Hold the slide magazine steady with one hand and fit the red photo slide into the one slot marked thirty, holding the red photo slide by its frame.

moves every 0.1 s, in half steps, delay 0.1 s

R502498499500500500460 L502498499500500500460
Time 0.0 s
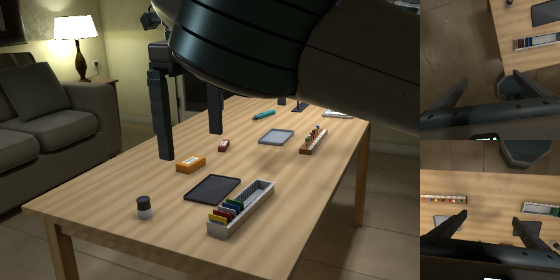C519 R560576550500600500443500418128e644521552 L491558410500600500556500583128e509504328

R501502494497504500500 L504502505500500500460
R496508488494510499500 L506506518500500500460
R490520477488520497500 L509514536500500500460
R485530467482530496500 L512522552500500500460
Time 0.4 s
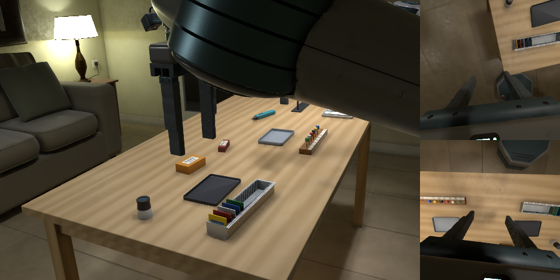C519 R559577548501600497440498420088e643522552 L491560413500600500556500583050e509504330

R480536457479536496500 L515528562500500500460
R478540454476540495500 L515532566
R476540453476540495500 L517532568501498502500
R478540454475540497500 L517534565e490504563
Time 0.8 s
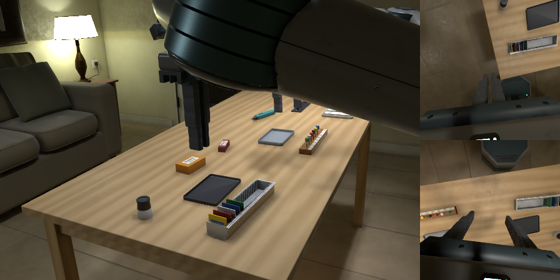C519 R555584541502599484424491436088e639526551 L493565423500600499556500583010e507505340

R478538454475540497500 L517536565e491506564
R478540454474540495500 L516538563e491510564
R475540454474540495500 L516540563e491514564
R475540454475540494500 L515542562e493516566
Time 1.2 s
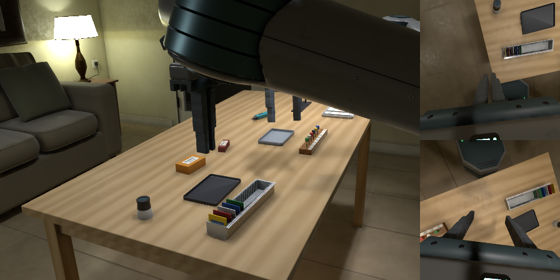C519 R551591534499595470411485457088e637532551 L496571434500600499556501583010e506506349

R475538454476540495500 L513544560
R475540454476540495500 L514546557
R476538455475540497500 L514550555502498499500
R474540457475540497500 L514552555
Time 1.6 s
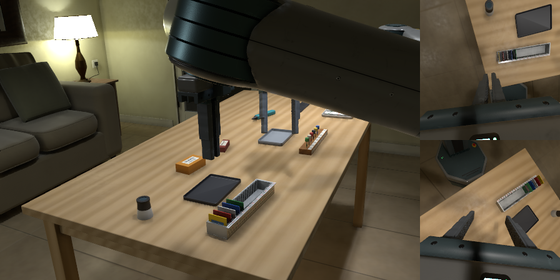C519 R546598527493591458403484481088e636538552 L498579444500600500556500583010e505508359

R474540457475540497500 L512554552
R473540458476540495500 L512556549
R476540458476540495500e504538502 L511560544e498528554
R474538459475542497500e510538503 L510562540
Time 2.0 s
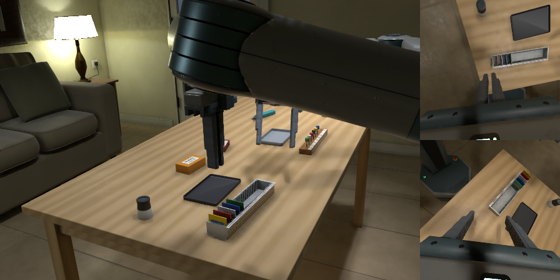C519 R542605520485584448401486505088e637545552 L500589453501600500555500584010e504513368

R474540459475542497500 L509566536501498502500
R474540459474542495500 L509568531
R474540459474540495500 L508572527
R474540462476540495500 L504572522
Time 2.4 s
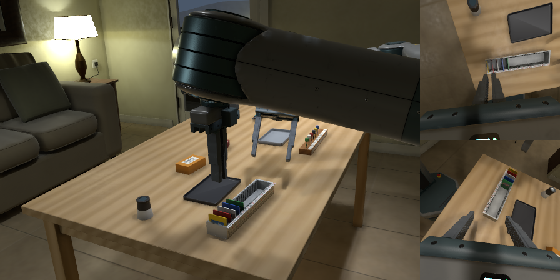C519 R537612514474577441405491530088e640551553 L501600458500600500554500584010e504518374

R475538464478538497500 L504568515
R479532469480534497500 L503560508
R483526475483526498500 L502548503
R488518481489520498500 L501536502
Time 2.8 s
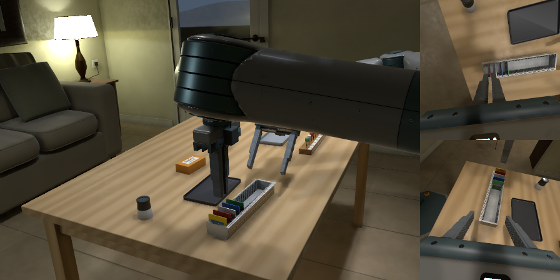C519 R533618509464570439413498549088e642557553 L501611461500600500554500584010e503525377

R493512488492512499500 L500522500
L502510499
hold
hold
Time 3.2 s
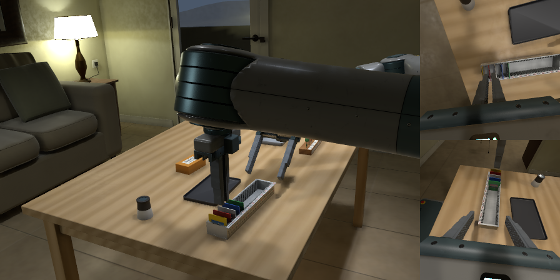C519 R532619507461568438416500554088e643559553 L501614461500600500554500584010e503527378

hold
hold
hold
R502496496 L502496496
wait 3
R499500496
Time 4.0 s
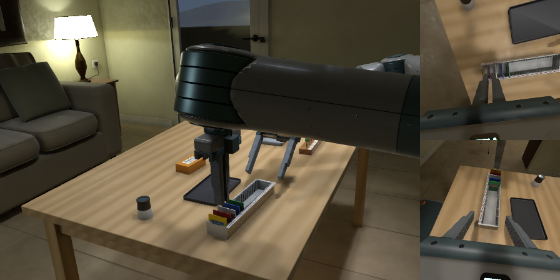C519 R532619507461568438416500554088e643559553 L502613461500600500554500584010e503526377

R495516486
R487534477 L500500497
R486548475 L500508497
R489548478500500500480 L500516497
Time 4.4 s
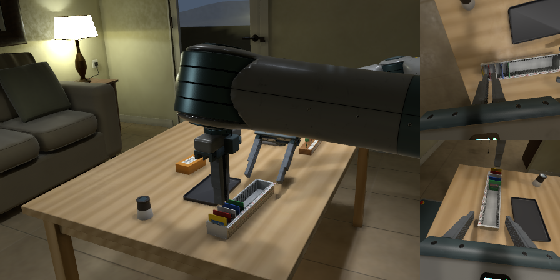C519 R531624505461568438416500554088e641561552 L502614461500600500554500584010e503527377

R493540485 L500524497
R497528492 L500528497e500516510
Re490504497 L502530496e498516511
R500504497500500500488 L503530498
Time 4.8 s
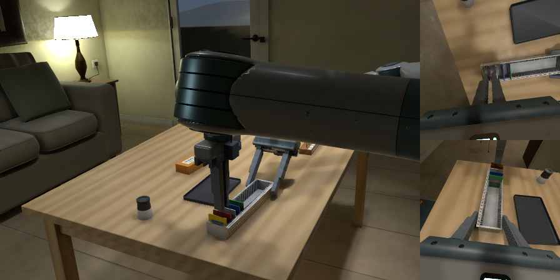C519 R529629503461568438416500554068e639565551 L501618460500600500554500584010e503529378

L502524496
L502518499
L502510499
R502498499501500502492
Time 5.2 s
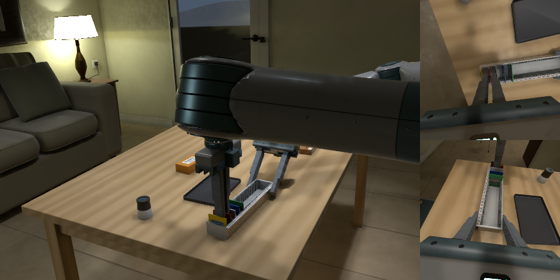C519 R529630503461568438416500554062e639564551 L502622460500600500554500584010e503531378

hold
L500498497500500500490
hold
hold
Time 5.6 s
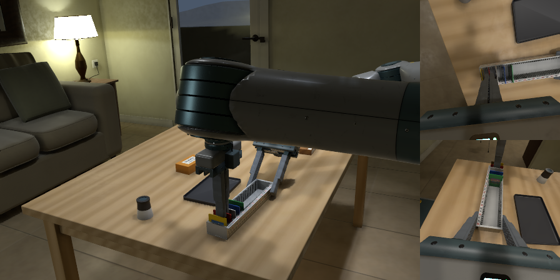C519 R529630503461568438416500554062e639564551 L502622460500600500554500584001e503531378

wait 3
L502490499
L502480499
L502462499
L502450499
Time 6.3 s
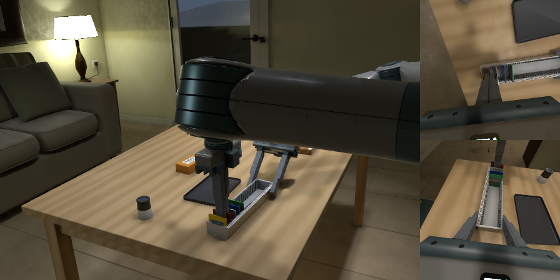C519 R529630503461568438416500554062e639564551 L501621460500600500554500584001e503530378

L502436499
L502432499e506464498
L506436508
L516450521
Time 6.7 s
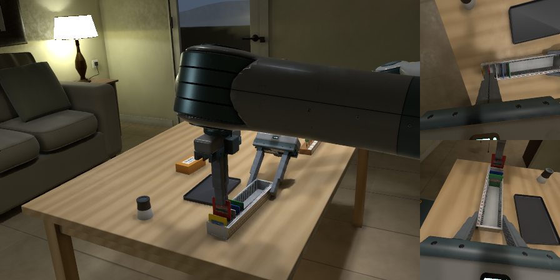C519 R529630503461568438416500554062e639564551 L501611460500600500554500584001e503524377

L532468546
L547484568
L556494586
L559498591e534504597
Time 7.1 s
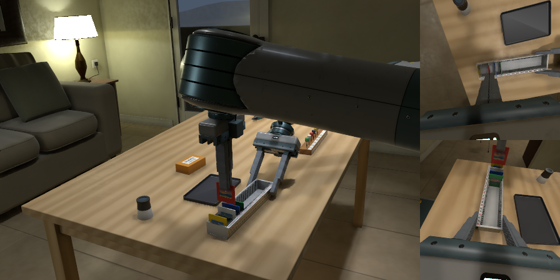C519 R529630503461568438416500554062e639564551 L507606468500600500554500584001e506522386

L560498592e538506599
L558500586e539506591
L547512568
L531528544
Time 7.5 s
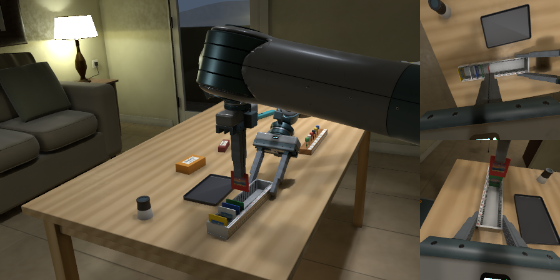C519 R530630503461568438416500554062e639564551 L516606483500600499554500584001e513523401

L516536521
L505538506
L502530499
L502520499
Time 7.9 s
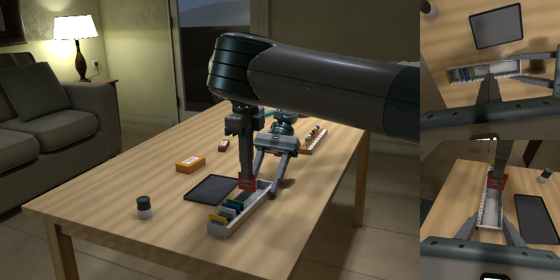C519 R530630503461568438416500554062e639564551 L519612488500600500554500584001e514527404

hold
hold
L500500497
hold
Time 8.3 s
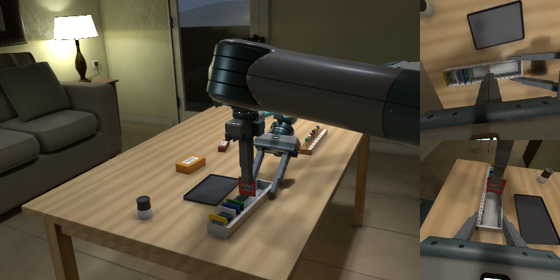C519 R530630503461568438416500554062e639564551 L519614488500600500554500584001e513528404

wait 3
L502500496
L503504498
L503508498
L502512499
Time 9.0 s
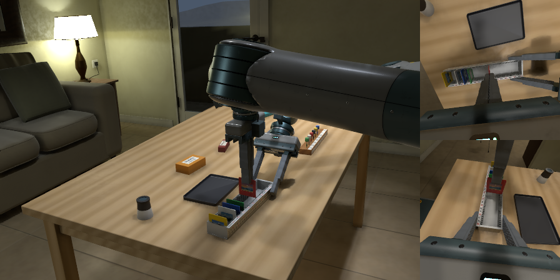C519 R530630503461568438416500554062e639564551 L519615488500600500554500584001e513528404

L500512497
L500514497
L500514497
L500514497
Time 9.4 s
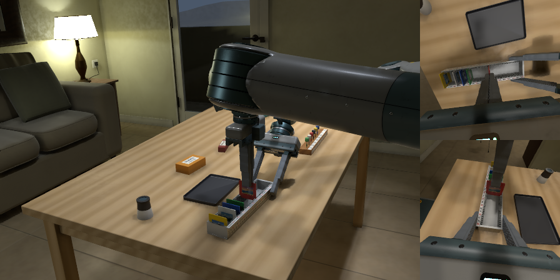C519 R530630503461568438416500554062e639564551 L519617488500600500554500584001e513530405

L500512497
L500512497
L500512497
L500514497
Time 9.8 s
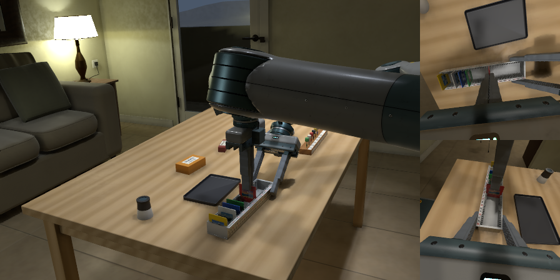C519 R530630503461568438416500554062e639564551 L519620488500600500554500584001e513531405

L500514497
L500512497e503506508
L500510497
L500508497
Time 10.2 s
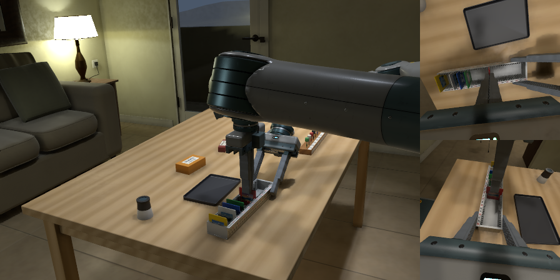C519 R530630503461568438416500554062e639564551 L519622488500600500554500584001e513532405

L500506497
L500504497
L500498497
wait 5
L500498497500500500510
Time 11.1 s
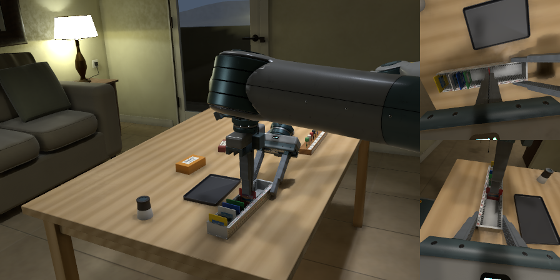C519 R530630503461568438416500554062e639564551 L519622488500600500554500584001e513532405

L500498497500500500509
R500498497500500500526
L502488499
L502476499
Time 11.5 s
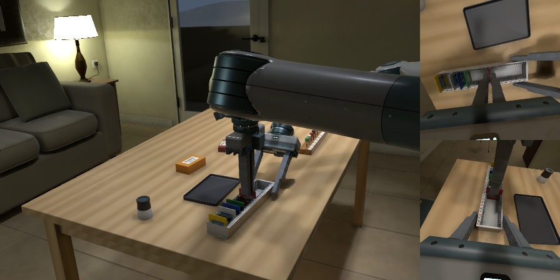C519 R530630503461568438416500554088e639564551 L519622488500600500554500584009e513532405

L502454499
L500436497500500500540
R504488502 L500418497
R507474510 L500408497e506454495
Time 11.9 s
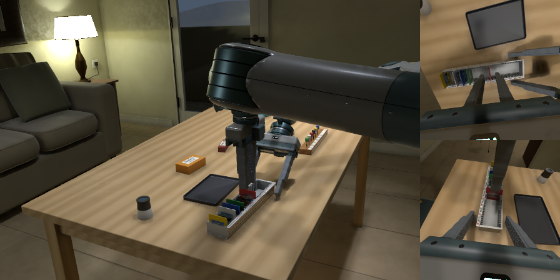C519 R530629503461568438416500554088e639564551 L519613488500600500554500584049e514528404

R516450521 L502412496e509452498
R521430531 L502418496
R528414539 L502438496
R529408541 L500454497
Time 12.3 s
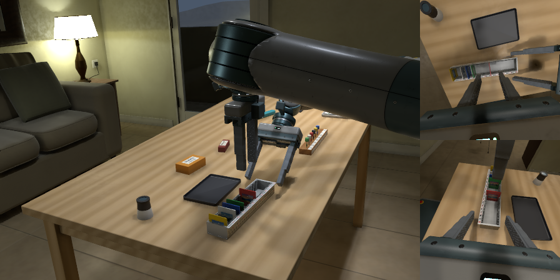C519 R533620508460568438416500554088e643559553 L519600488500600500554500584049e515520403

R525418536 L500474497
R519436525
R511462514
R506480505
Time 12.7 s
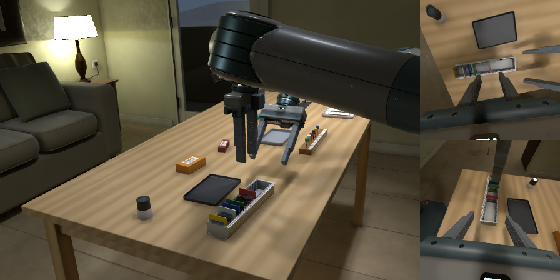C519 R536609513460568438416500554088e648554555 L519597488500600500554500584049e515518403

R503492500 L500498497
hold
hold
hold
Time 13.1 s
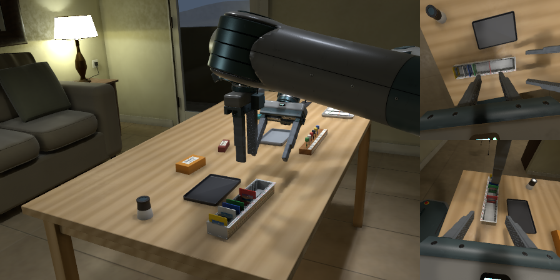C519 R536608514461568438416500554088e648553555 L519597488500600500554500584049e515518403

hold
hold
hold
hold
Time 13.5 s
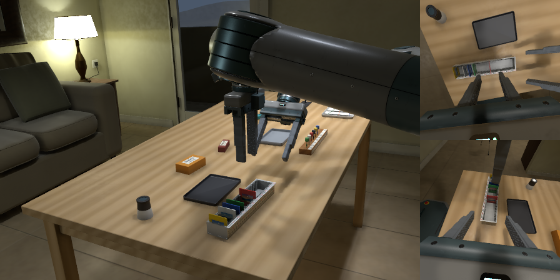C519 R536608514461568438416500554088e648553555 L519597488500600500554500584049e515518403

hold
hold
hold
hold
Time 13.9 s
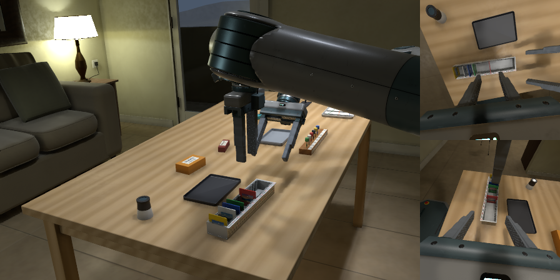C519 R536608514461568438416500554088e648553555 L519597488500600500554500584049e515518403

done
